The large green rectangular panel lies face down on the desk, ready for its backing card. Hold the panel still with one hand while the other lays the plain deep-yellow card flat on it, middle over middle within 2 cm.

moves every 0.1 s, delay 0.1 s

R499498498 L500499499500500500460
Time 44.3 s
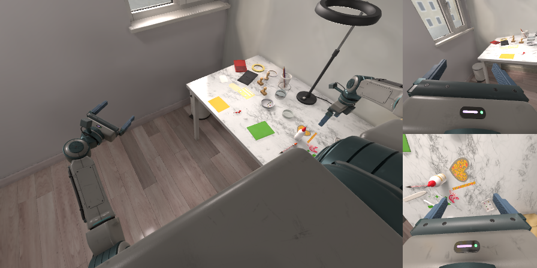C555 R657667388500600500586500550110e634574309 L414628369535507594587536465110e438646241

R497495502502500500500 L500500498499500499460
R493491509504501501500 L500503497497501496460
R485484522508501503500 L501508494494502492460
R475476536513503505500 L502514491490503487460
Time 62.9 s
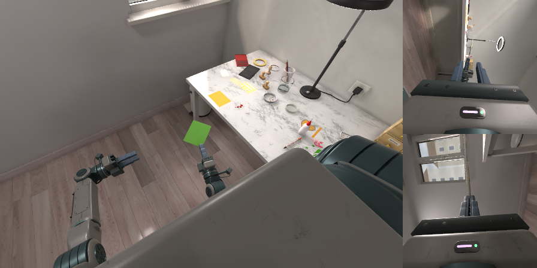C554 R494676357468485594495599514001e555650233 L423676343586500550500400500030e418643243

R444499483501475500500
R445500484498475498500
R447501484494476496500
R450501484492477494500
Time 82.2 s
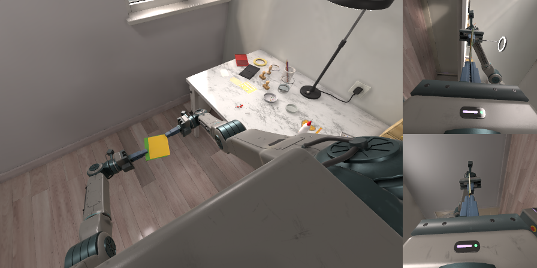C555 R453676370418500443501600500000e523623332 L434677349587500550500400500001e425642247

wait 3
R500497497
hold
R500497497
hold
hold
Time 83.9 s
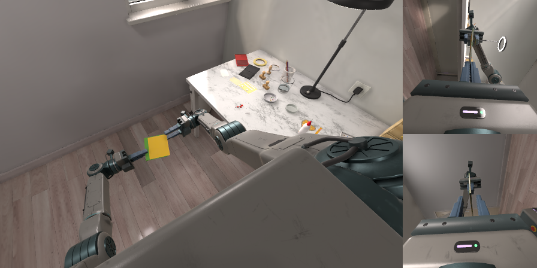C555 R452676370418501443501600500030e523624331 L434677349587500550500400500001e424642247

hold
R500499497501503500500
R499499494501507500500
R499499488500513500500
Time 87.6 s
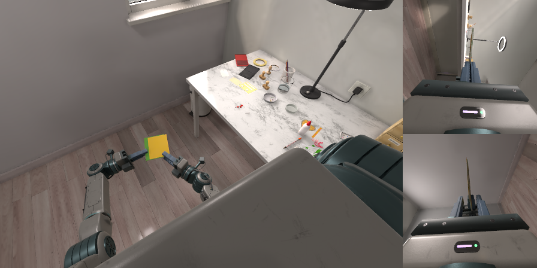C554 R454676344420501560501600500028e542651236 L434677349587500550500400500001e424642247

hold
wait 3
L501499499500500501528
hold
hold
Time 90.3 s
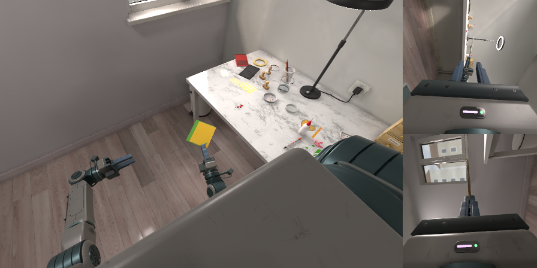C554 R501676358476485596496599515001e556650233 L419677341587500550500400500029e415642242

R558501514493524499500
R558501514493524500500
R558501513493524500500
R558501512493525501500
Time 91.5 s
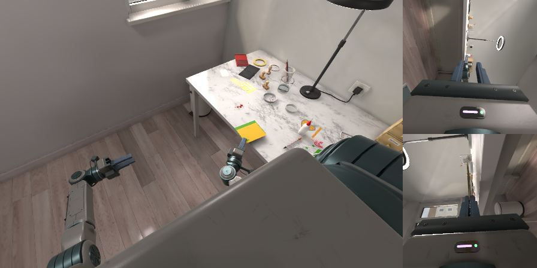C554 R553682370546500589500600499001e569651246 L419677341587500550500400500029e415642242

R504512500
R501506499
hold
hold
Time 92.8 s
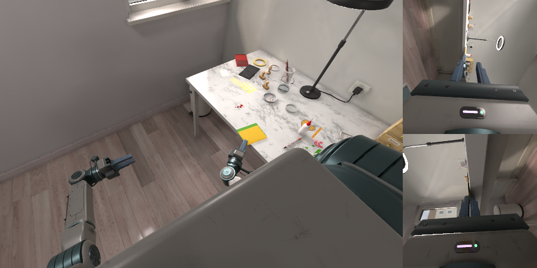C554 R554686370548500588500600500012e569651249 L419677341587500550500400500029e415642242

hold
hold
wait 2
R497499492500500500540
R493499485500500500540
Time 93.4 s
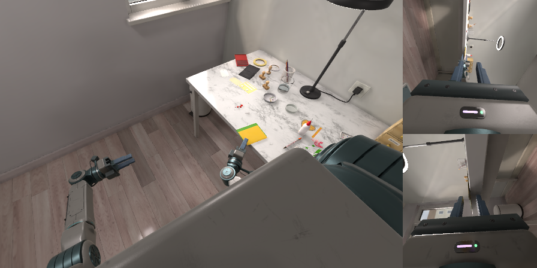C554 R554686370548500588500600500029e569651249 L419677341587500550500400500029e415642242

R487499474500500500540
R483495468500500500540
R485479471500500500540
R489461479500500501540
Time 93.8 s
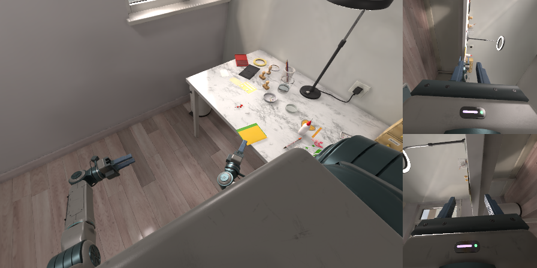C554 R550686362548501588500600499069e566651243 L419677341587500550500400500029e415642242

R495444490499500501500
R500439501498500501500
R506448519495500503500
R512463537492499504500
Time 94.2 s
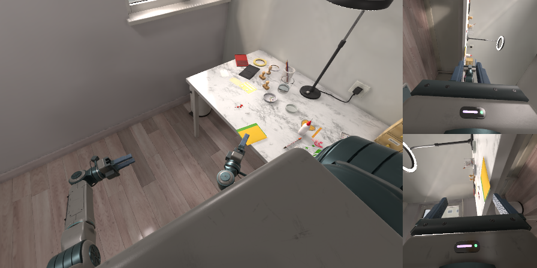C554 R549670360548503588499600498109e566649235 L419677341587500550500400500029e415642242

R517481553489499506500
R519494561488499506500 L501499500
R521502564487500507500
R520505562487500507500
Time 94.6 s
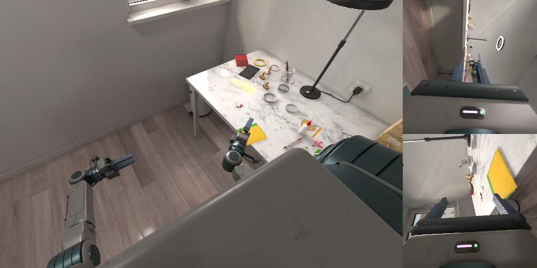C554 R554664376547516587493599486109e576649249 L419677341587500550500400500029e415642242

R518507553489500506500
R514510542491500505500
R510512528
R507513516
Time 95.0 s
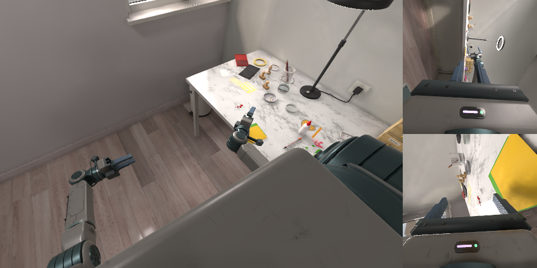C555 R559667393545529584486596474109e583647269 L419677340587500550500400500029e415642242

R504512508499500501500
R503511504
R505506504
R508503506
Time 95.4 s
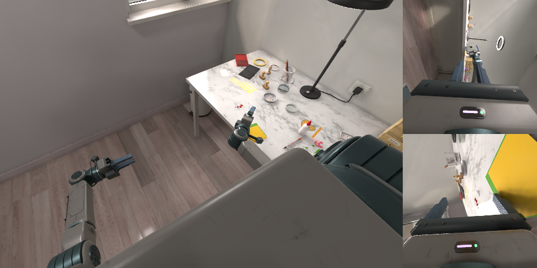C554 R561671397545531584485595473109e584647274 L419677340587500550500400500029e415642242

R517501512
R526501519
R534501525
R537501527
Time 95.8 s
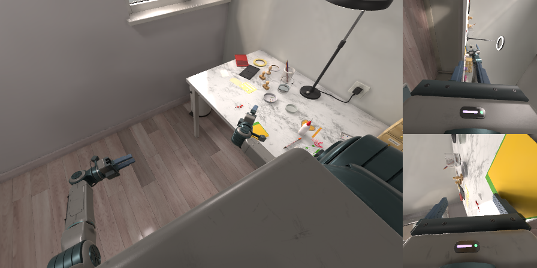C554 R566671401545532584485595472109e587645277 L419677341587500550500400500029e416642242

R538501527
R535501525
R529501520
R521501515
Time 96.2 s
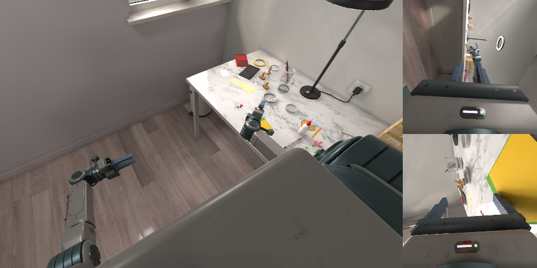C554 R577671409545532584485595472109e595640284 L419677341587500550500400500029e415642242

R513501509
hold
hold
hold
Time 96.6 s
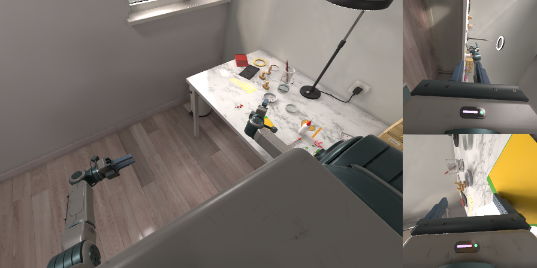C554 R581671412545532584484595472109e597638287 L419677341587500550500400500029e415642242

hold
R502494500 L500499500500500500520
R501486499
R497473492
R490462482 L500498499
R484457471
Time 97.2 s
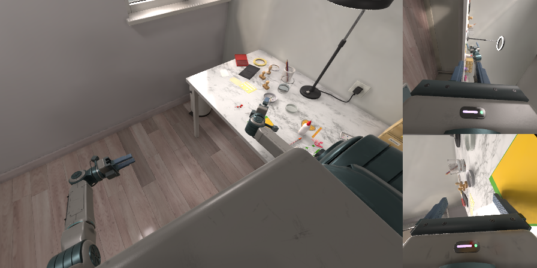C555 R581668411545532584485595472109e599636286 L419677340587500550500400500029e415642241

R482457467
R484466470
R488475478
R494486487
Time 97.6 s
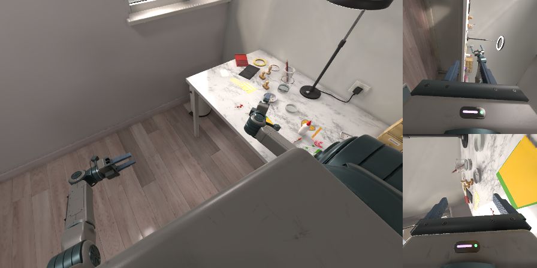C554 R576655402545531584485595472109e605634283 L419676341587500550500400500049e415642242

R497492494
hold
hold
hold
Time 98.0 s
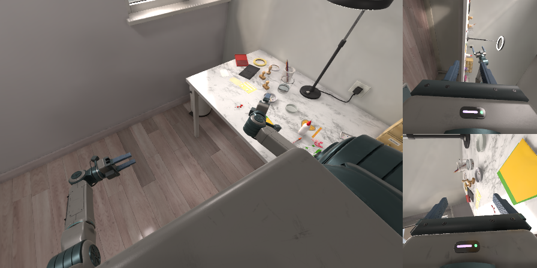C554 R574652399545531584485595472109e606633282 L419677341587500550500400500049e415642242

hold
hold
hold
hold
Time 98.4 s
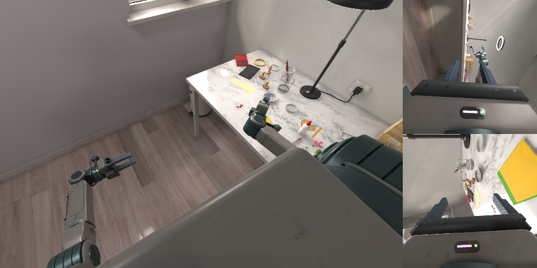C554 R574652399545531584485595472109e605633282 L419677341587500550500400500049e415642242

hold
hold
hold
hold
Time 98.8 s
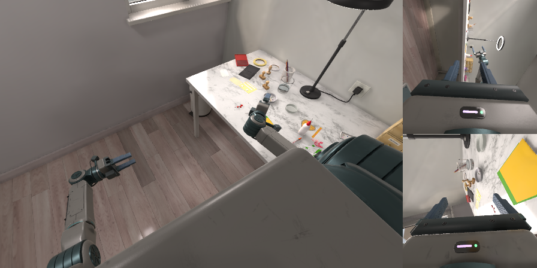C554 R574652399545531584485595472109e605633282 L419677341587500550500400500049e415642242

done
